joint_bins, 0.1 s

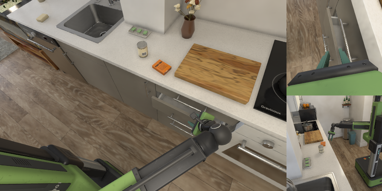R joints -61 183 34 -81 53, 283 719 805, -40 40 -82, 0 90 44, 37. Torso joints 516. Camera 287 383 1544, -36 38 -85, 83 54 -11

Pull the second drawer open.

128 128 127 128 128 85 120
